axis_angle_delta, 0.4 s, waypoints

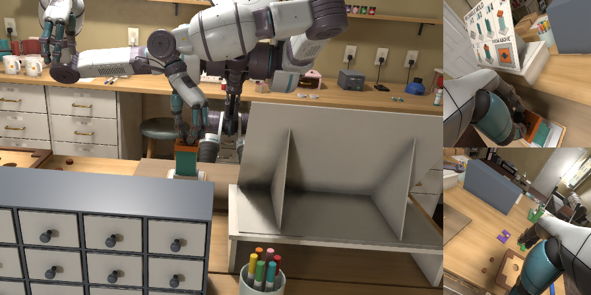R 478 -531 327, 0 0 -100, 100 0 0, 119, tips 21 -13 152, 30 130 154, 6 130 155. L 633 -130 162, 0 -1 -100, -56 -83 0, 19, tips 21 -38 153, 34 -78 155, 9 -77 154. Base. Camera 1611 -32 554, -92 0 -40, -3 100 8

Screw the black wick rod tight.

right position: 0.0 0.0 0.0
left position: 0.0 0.0 0.0; rotation: -0.01 0.00 -1.00 18.4; gripper: 0.0; thumb: 0.3 -2.3 -0.8; index: -0.2 1.4 -0.5; middle: -0.1 1.1 -0.5
base: 0.0 0.0 0.0
